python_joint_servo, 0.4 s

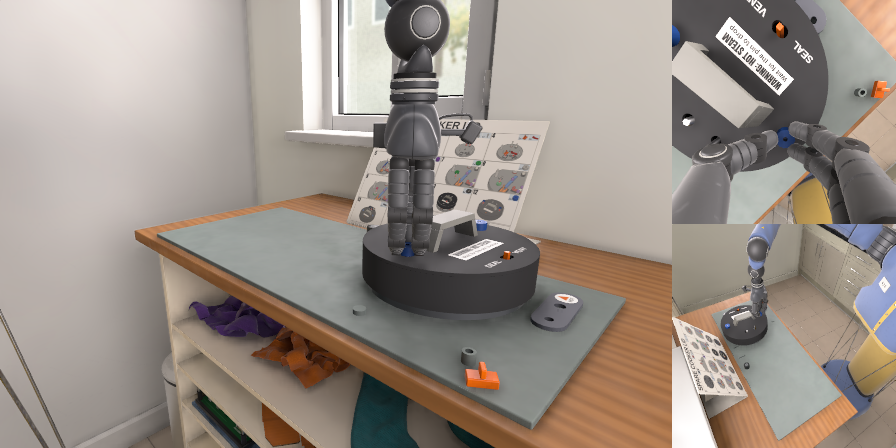R joints 112 44 -119 115 -72 9 -76, 694 -260 105, 0 0 -100, -58 -81 0, 12, tips 0 -19 176, 15 15 177, -15 16 178. Torso joints 718. Base. Camera 362 -701 278, 43 86 -27, 89 -45 -1
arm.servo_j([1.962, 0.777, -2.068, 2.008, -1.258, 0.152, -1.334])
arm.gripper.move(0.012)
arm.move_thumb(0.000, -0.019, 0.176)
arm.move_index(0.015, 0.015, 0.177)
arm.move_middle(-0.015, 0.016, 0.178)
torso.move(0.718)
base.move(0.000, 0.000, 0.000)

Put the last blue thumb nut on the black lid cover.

arm.servo_j([1.928, 0.793, -2.019, 2.008, -1.290, 0.135, -0.570])
arm.gripper.move(0.000)
arm.move_thumb(0.000, -0.010, 0.173)
arm.move_index(0.015, 0.011, 0.176)
arm.move_middle(-0.015, 0.010, 0.175)
